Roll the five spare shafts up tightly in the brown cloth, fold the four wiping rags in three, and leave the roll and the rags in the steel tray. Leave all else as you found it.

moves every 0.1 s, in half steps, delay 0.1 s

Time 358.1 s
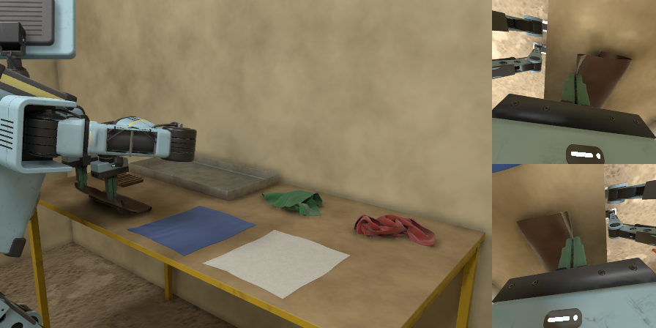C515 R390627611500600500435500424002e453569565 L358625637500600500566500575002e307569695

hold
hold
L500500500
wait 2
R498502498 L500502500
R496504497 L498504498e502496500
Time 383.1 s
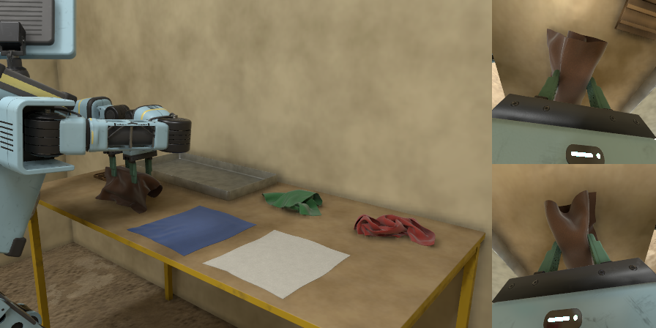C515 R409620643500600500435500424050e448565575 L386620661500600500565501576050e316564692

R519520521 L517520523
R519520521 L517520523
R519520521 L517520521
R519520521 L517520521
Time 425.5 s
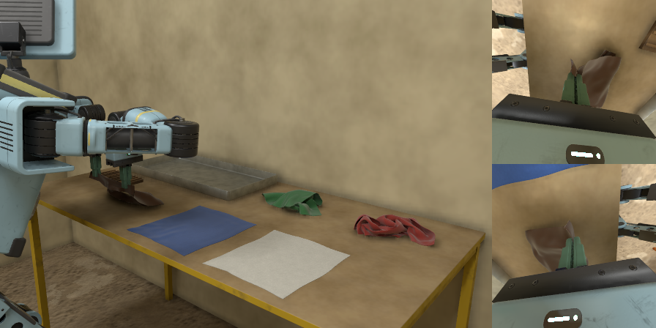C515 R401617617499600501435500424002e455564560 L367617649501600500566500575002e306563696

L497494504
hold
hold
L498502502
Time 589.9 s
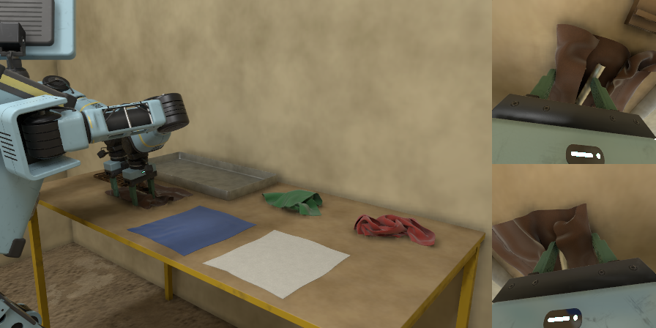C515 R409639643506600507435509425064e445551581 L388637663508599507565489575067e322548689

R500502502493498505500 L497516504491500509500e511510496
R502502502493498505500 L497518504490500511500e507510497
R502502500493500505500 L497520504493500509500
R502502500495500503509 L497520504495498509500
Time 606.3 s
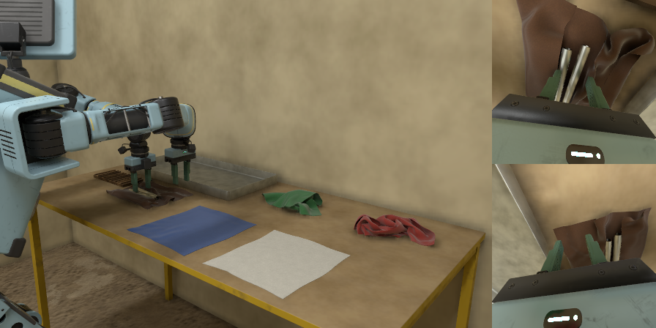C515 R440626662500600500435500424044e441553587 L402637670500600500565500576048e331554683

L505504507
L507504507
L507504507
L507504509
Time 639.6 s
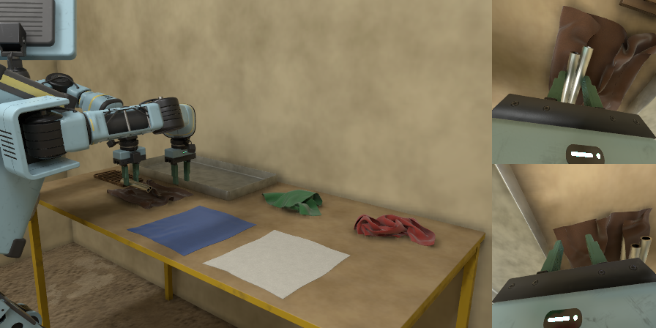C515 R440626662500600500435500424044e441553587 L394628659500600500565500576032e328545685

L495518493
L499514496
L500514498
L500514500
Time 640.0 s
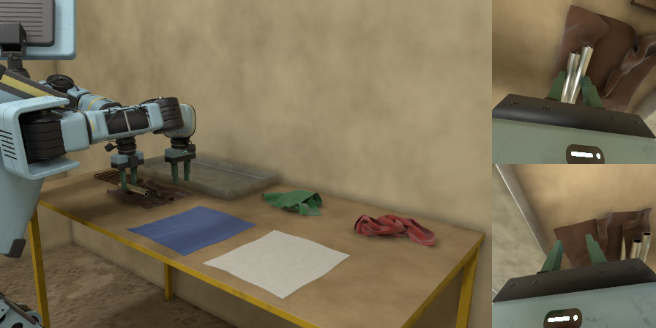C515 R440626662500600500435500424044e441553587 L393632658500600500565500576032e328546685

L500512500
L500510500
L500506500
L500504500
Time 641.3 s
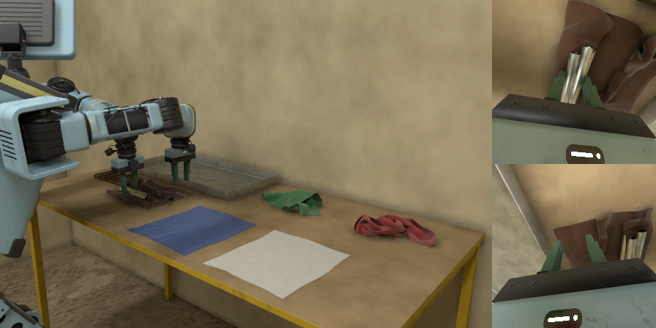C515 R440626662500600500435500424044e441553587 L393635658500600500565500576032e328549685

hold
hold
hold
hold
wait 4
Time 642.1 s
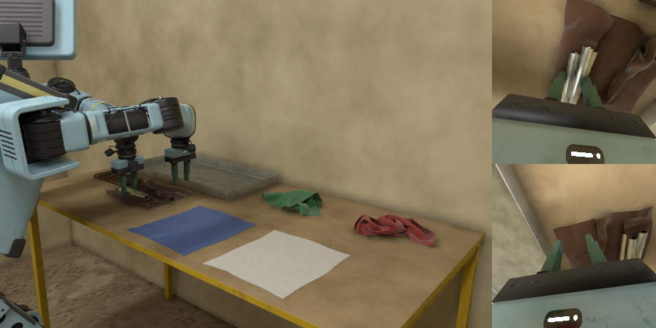C515 R440626662500600500435500424044e441553587 L393636658500600500565500576032e328549685

hold
hold
hold
hold
hold
hold
hold
hold
hold
hold
hold
hold
hold
hold
hold
hold
hold
hold
hold
hold
hold
hold
hold
hold
hold
hold
hold
hold
hold
hold
hold
hold
hold
hold
hold
hold
hold
hold
hold
hold
hold
hold
hold
hold
hold
hold
L500498500500500500476
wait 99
L500498500500500500510
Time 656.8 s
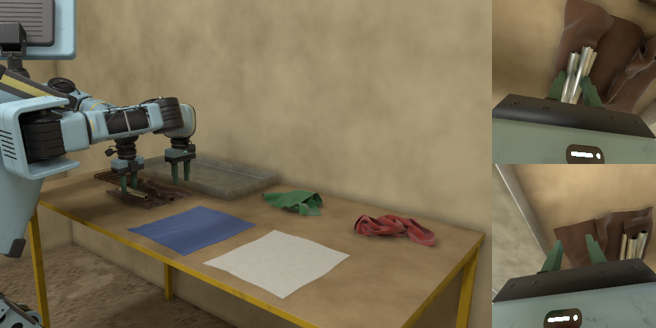C515 R440626662500600500435500424044e441553587 L393636658500600500565500576032e328549685

hold
L500496500500500500503
L500494500
L500490500
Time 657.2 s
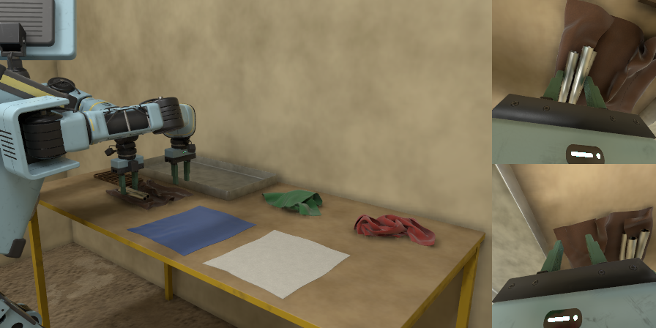C515 R440626662500600500435500424044e441553587 L393635658500600500565500576041e328549685

L500482500
L500476500
L500474502
L499474504
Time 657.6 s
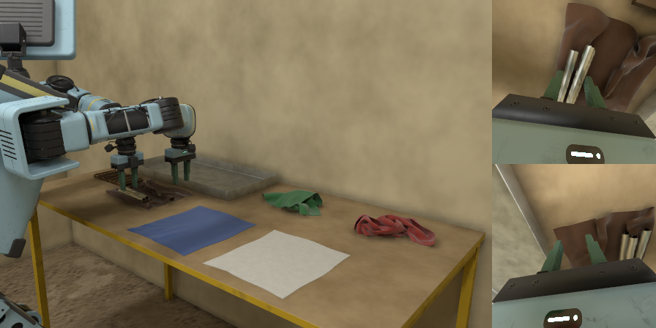C515 R440626662500600500435500424044e441553587 L393631658500600500565500576041e328547685

L501476508
L506480515e494488501
L513488532e498494500
L519496547500500500503e498504502
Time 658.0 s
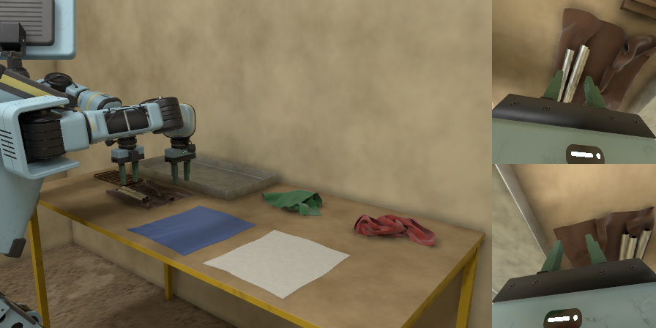C515 R440626662500600500435500424044e441553587 L394626660500600500565500576041e326544686

L522502554e500514502
L524500558e504510499
L526498558
L524500558
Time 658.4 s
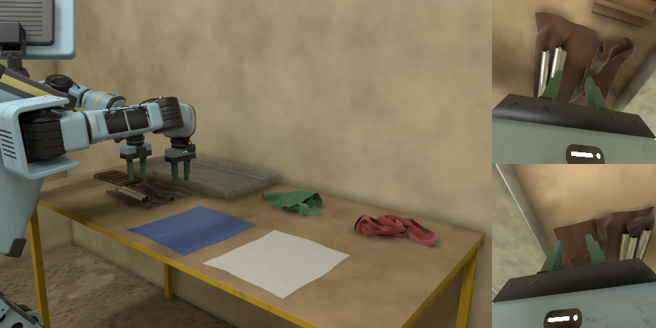C515 R440626662500600500435500424044e441553587 L398626672500600500565500576044e327546686

L524500558
L522500554
L517502539
L510500526
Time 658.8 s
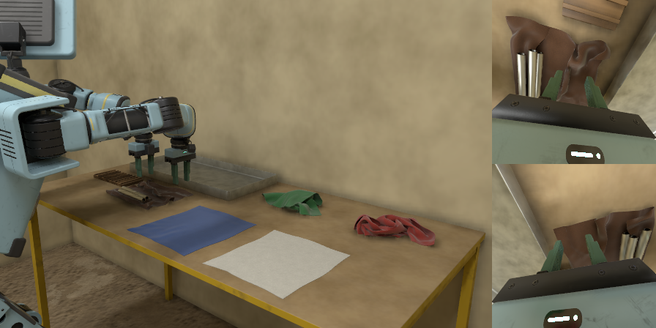C515 R440626662500600500435500424044e441553587 L403626684499600499565501576044e329550684

L504500513
hold
hold
R502506502 L504506503
R503514507 L507512505500500500497
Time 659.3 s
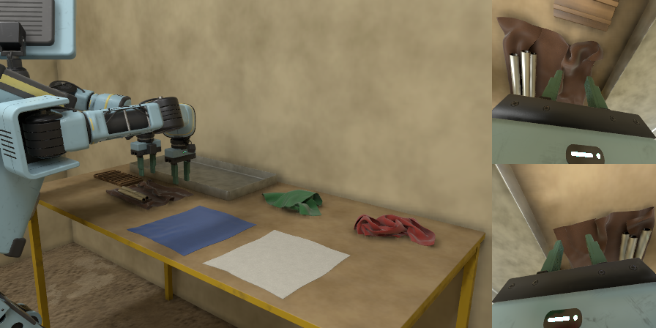C515 R440626662500600500435500424044e441553587 L404626686500600500565500576044e331552684

R504522511 L511522508
R508526513 L514526512498500502497
R508528513 L514528512
R506528513 L512528512
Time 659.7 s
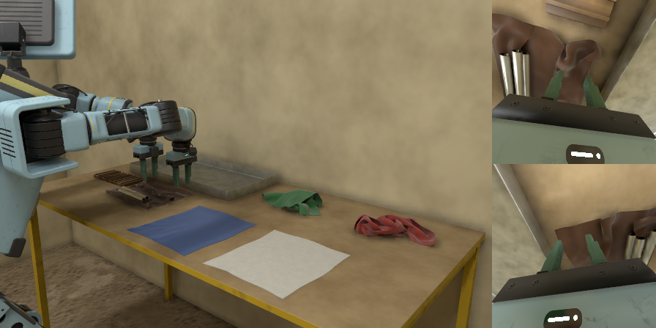C515 R441630664500600500435500424044e439557589 L407630688499600499565501576040e333555682

R504526511 L509526509500500500500
R501524506500500498500 L505522507
R502522502 L504520503
R502520500 L502520500e505506495
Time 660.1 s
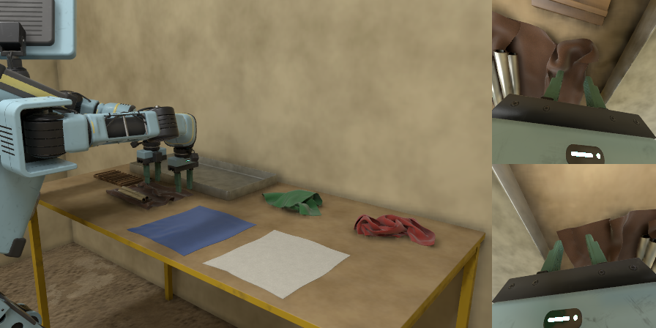C515 R442636666500600500435500424044e436561592 L409636690499600498565502576040e336560679

R500516500 L500516500
R500512500 L500512500
R500508500 L500510500
R500508500 L500510500
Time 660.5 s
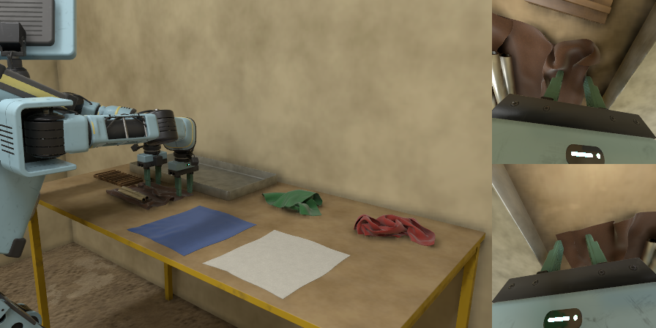C515 R442640666500600500435500424044e436563592 L409639690499600498565502576040e337562679

R500508500500500500497 L500506500
R500506500500500500508 L500504500
hold
hold
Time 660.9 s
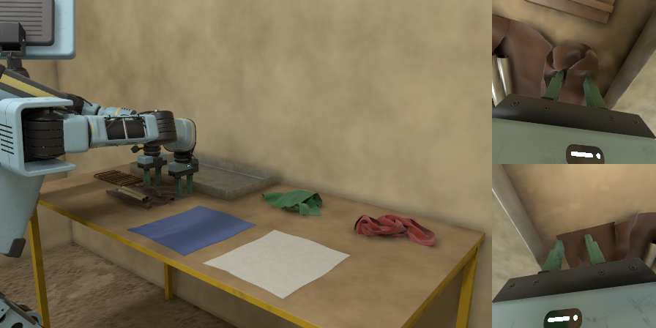C515 R442641666501600500435500424041e435564592 L409641690499600498565502576040e337563678

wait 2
R498506500500500500497 L500502500500500502496
hold
R498506498500500502490
L498502500
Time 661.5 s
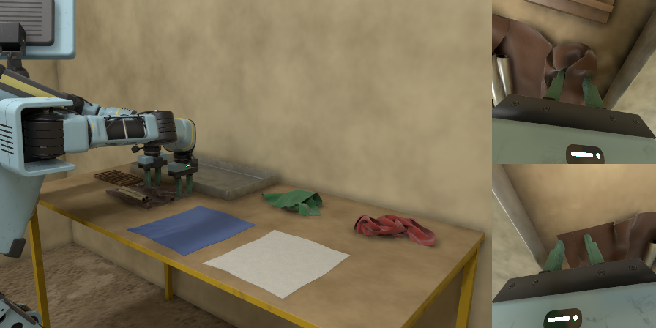C515 R442641666501600500435501424032e435564592 L409641690498600498565502576036e338563678

R498506498500500500505e500494502 L498502498498500500496
R499506496 L498502498
R497506495 L498502498500500500496
R497506495498500502494 L496502497
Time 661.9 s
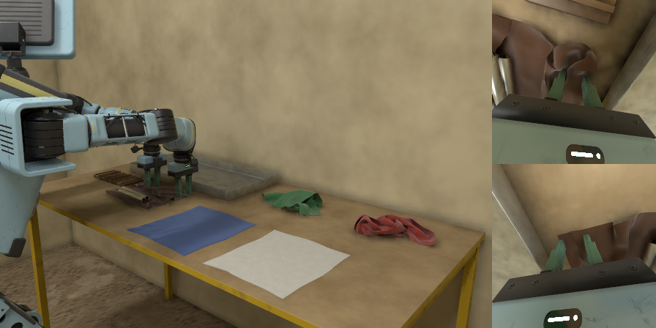C515 R442641666501600501435501424036e436563592 L409641690499600498565503576028e337563678

R497506495498500502490 L496502497500500500496
R497506495 L496502497
R495506495500500500496 L496502497500500500496
R495506493 L497502495
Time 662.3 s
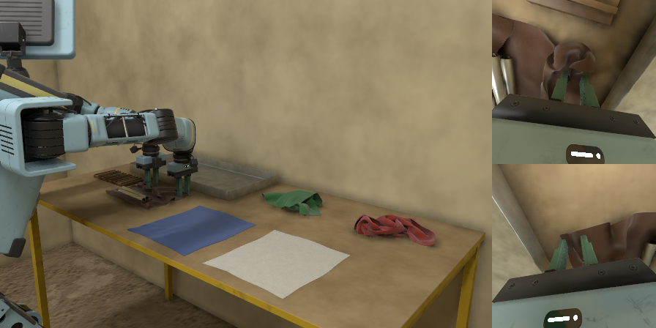C515 R441641666500600500435500424022e436563592 L408641689499600498565502576020e336562679

R497506493500500500495 L499502496500500502496
R497506495 L498502498
R497506495498500502497 L498502498500500500496
R497506495 L496502497
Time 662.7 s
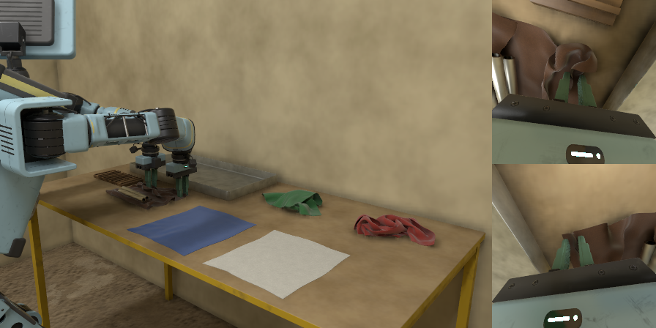C515 R440641665501600501435501424014e437562591 L407641688498600498565502576013e336562679

R497506495500500502495 L496504497498500500496
R497506493 L499504496
R497506493500500500497 L499504496500500500496
R497506495 L497504495
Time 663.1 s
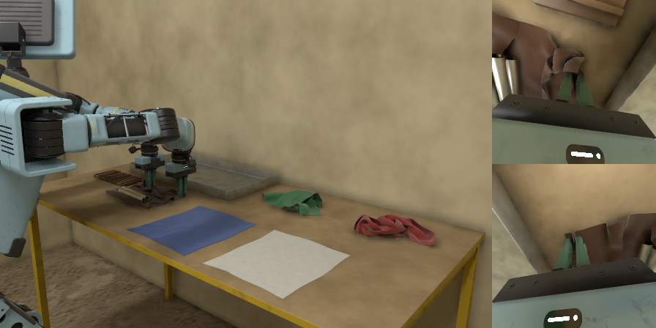C515 R440641664500600501435501424003e438562590 L407641687499600498565502576008e335561680

R499506496 L496504497
R497506495 L496504497
R497506495
hold
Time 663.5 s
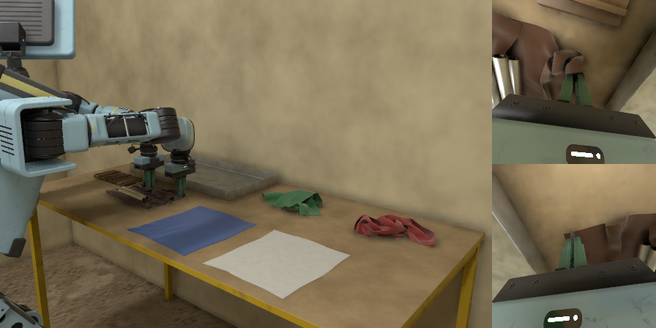C515 R439641664500600501435501424003e438561590 L406640687499600498565502576008e334561681

hold
hold
hold
R499506496 L498506500
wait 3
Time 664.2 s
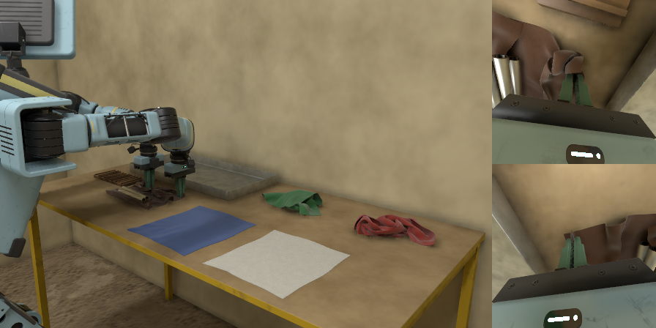C515 R439641663500600501435501424003e439561589 L406640687499600498565502576007e334561681

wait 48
R500504498 L498502500
R500500498 L498498500
R500494498 L500492500
R500486498 L502486500
R500478500 L502480502502500498495
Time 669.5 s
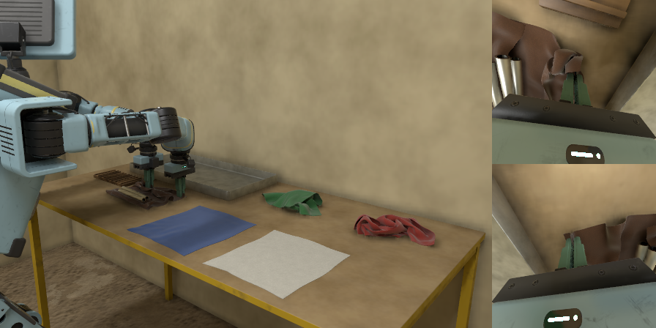C515 R439640663500600500435500424003e439561589 L406640687499600498565502576004e334560681

R498474500 L500476502
R498472498 L498472500502500498500e493474505
R497470495 L496470499
R495466493 L496466497
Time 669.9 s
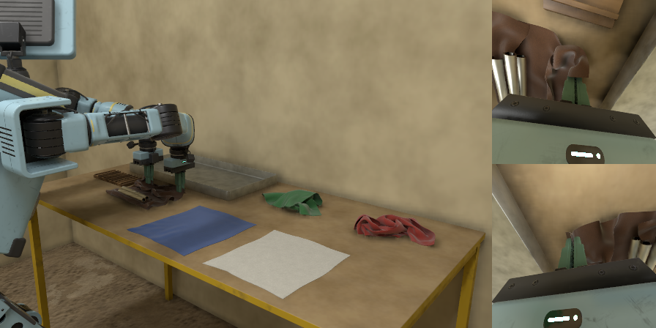C515 R439635663500600500435500424003e440558588 L406635687500600500565500576002e333557682

R493464493 L495462495
R491462491e507472491 L491462495
R491462491e505468491 L491462495
R492462489 L491462493
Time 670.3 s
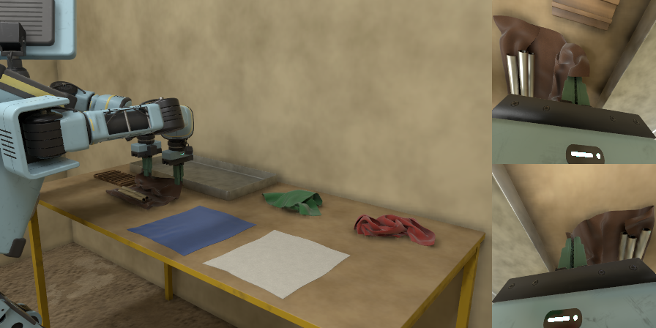C515 R437627661500600500435500424003e441553586 L404627686500600500565500576002e330551684

R490462488 L491460491
R488464486 L490464488
R484466484 L486466488e483472506
R483470479 L482470485e481470505
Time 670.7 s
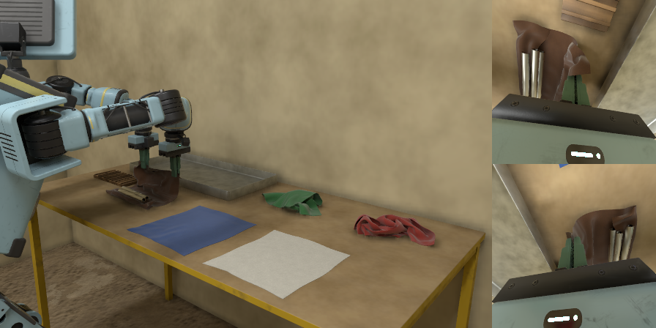C515 R435619659500600500435500424003e443547583 L402619684500600500565500576002e327546685

R481474477 L481474481
R479474477 L481474479
R477476474 L481476479
R481476479 L483476481
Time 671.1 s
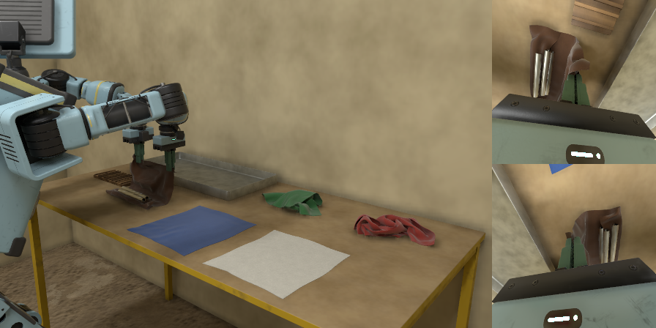C515 R431613654500600500435501424003e445542579 L398612680500600500565500576002e324541686

R485480482 L484480484
R488486486 L490486488
R493490491 L493492493
hold
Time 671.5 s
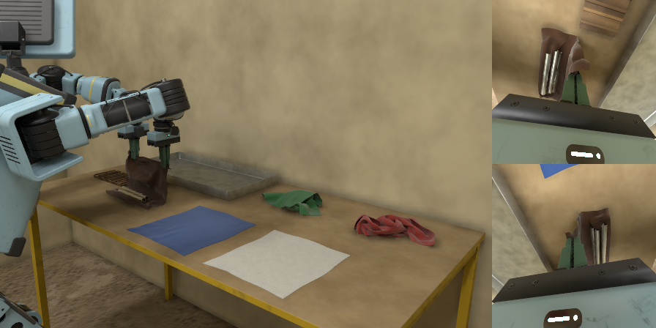C515 R428608650501600500435501424003e446539576 L395608677500600500565500576002e321537687

R498500500 L500498500
hold
hold
hold
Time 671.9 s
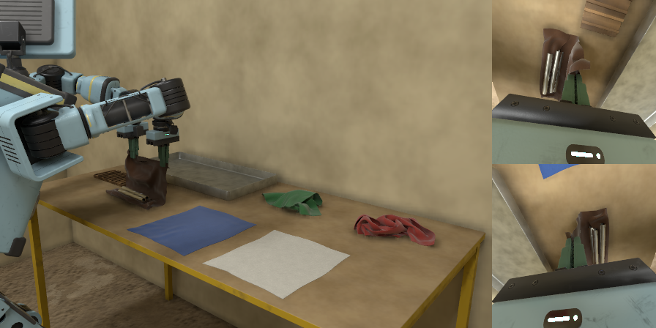C515 R427608649500600500435500424003e446539575 L395608676500600500565500576002e320537687

hold
R499500496 L496500497
R493498491 L493498493
R488496486 L488494486
R481496479e504486486 L483492479e488482500
R476494472e504484484 L477490474
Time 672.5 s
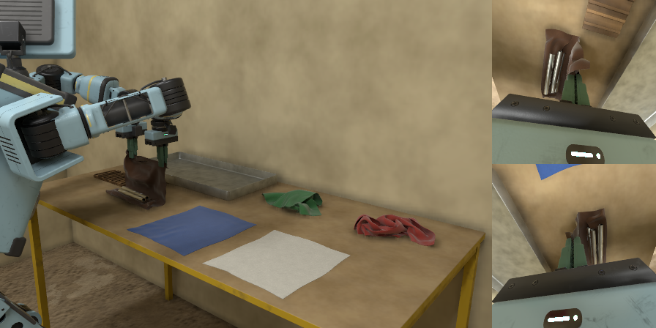C515 R426607648500600500435500424003e447538574 L393607675500600500565500576002e319536688

R472494468e507488481 L474488470
R474494470e507492483 L474488470
R474500470e507492483 L474496470
R474502470e504490486 L476498470
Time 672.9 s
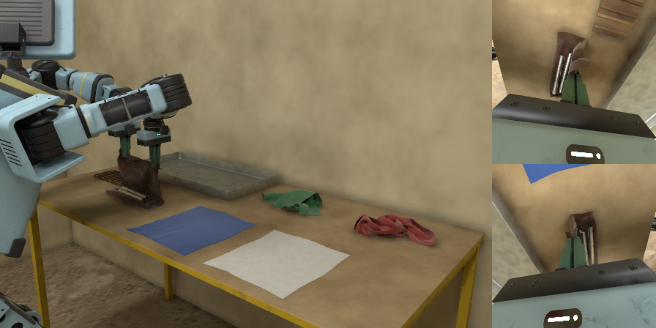C515 R420606641501600500435501424003e448536570 L388605669500600500565500576002e316533688

R474506470 L476502470
R476508472 L476508470
R475508474500500502500 L476508472
R477510474 L476510472
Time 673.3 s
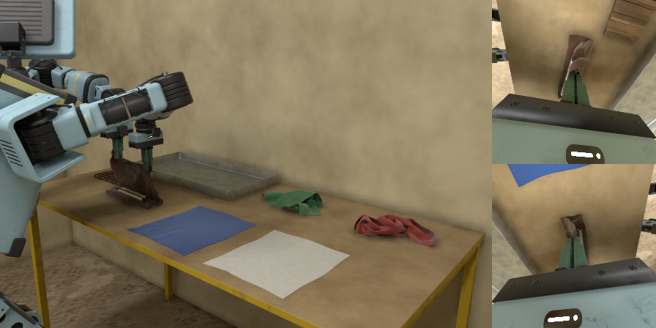C515 R415607635501600500435501424003e449534568 L383605662500600500565500576002e313531689

R479512475 L477512474
R481514479 L481514477
R483516481 L483516479
R483518481 L483520481
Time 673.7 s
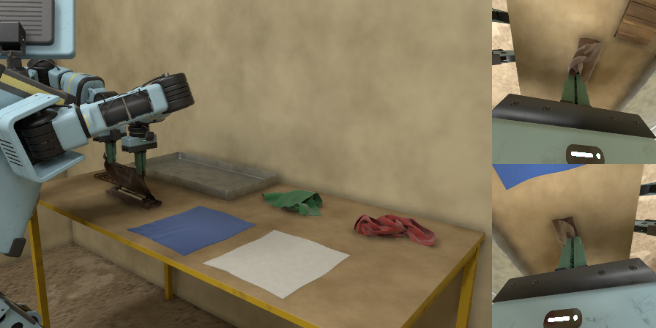C515 R410610630500600500435500424003e450535566 L378608657500600500565500576002e312531689

R485518482e500502500 L484520484
R486520484 L486520484e500500500
R486518484 L485520482
R485518482 L486518482
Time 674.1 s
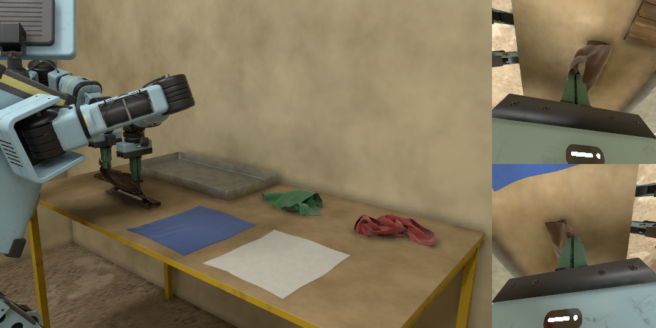C515 R407614626500600500435500424003e451536566 L375612653500600500565500576002e312532690

R484518484 L486520482
R488516486 L486518484
R490514488 L488514486
R493510491 L491510491
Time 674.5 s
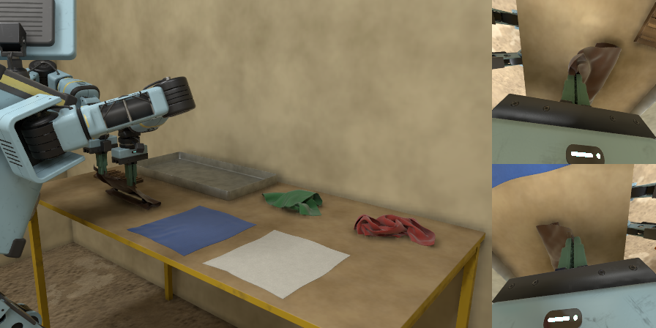C515 R404618623500600500435500424003e451538566 L371616649500600500565500576002e313533690

R495506493 L495506493
L498504498
R500502500
hold
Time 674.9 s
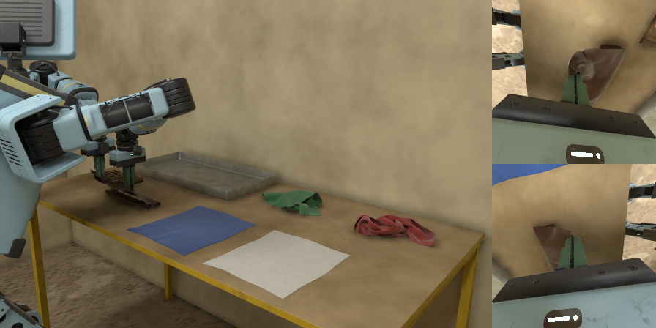C515 R403619621500600500435500424003e451538566 L370618648500600500565500576002e313534690

hold
R498504498 L498502500
R496508497 L498508498
R497514495e497500506 L497516495
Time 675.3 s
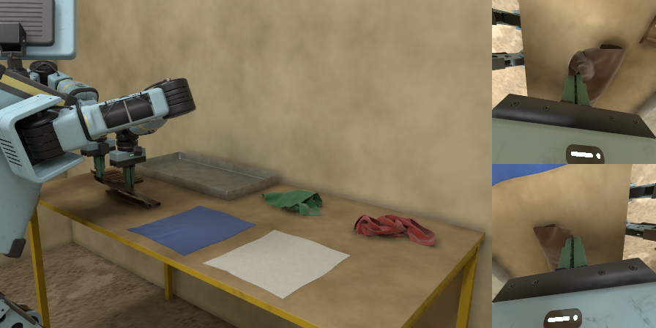C515 R403620621500600500435500424003e451539566 L370618648500600500565500576002e313534690

R495518495 L493522493
R493520493 L491524491
R493524491 L492526489
R495524493 L493526491
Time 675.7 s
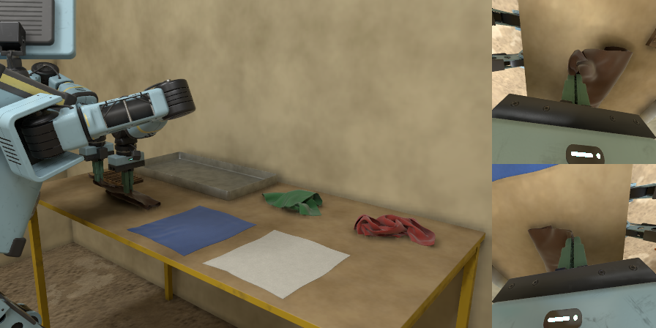C515 R402623620500600500435500424003e451540567 L369622647500600500565500576002e314536690

R493524493 L493526493
R495522493 L493526493
R497522495 L495524495e508510499
R498524498 L497524495e508506499
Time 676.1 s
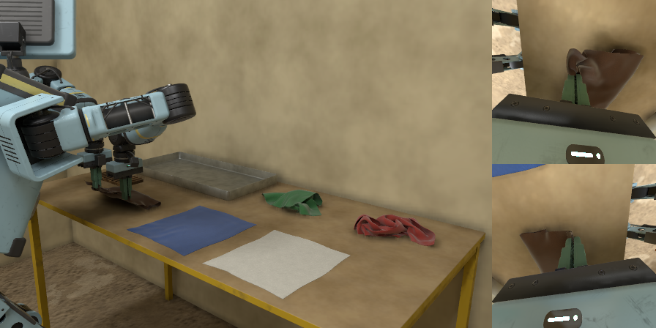C515 R401628619500600500435500424003e451543568 L367628645500600500565500576002e316539690

R498524498 L500524498
R500522500 L500526500
R500522500 L500524500
R500522500e497508508 L500524500
